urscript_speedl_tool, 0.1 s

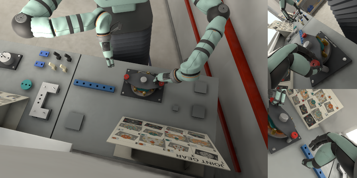R -133 781 453, 0 100 0, 9 0 -100, 35, tips 13 15 105, 20 64 105, 6 63 105. L 114 849 360, 0 100 0, 99 0 -11, 17, tips 16 -24 104, 21 -53 105, 5 -55 105. Base. Camera 924, -3 93 36, 100 3 0

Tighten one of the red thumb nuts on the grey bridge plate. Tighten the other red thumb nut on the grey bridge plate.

speedl(in_tool([0.000, 0.000, 0.000, 0.00, 0.00, 0.00]), a=5) # right
rq_move(142) # right
set_thumb([0.000, 0.000, 0.000]) # right
set_index([0.000, 0.000, 0.000]) # right
set_middle([0.000, 0.000, 0.000]) # right
speedl(in_tool([0.002, -0.002, -0.004, -0.02, -0.03, 0.27]), a=5) # left
rq_move(248) # left
set_thumb([-0.008, 0.010, 0.001]) # left
set_index([0.000, 0.000, 0.000]) # left
set_middle([0.000, 0.000, 0.000]) # left
set_base([0.000, 0.000, 0.00])
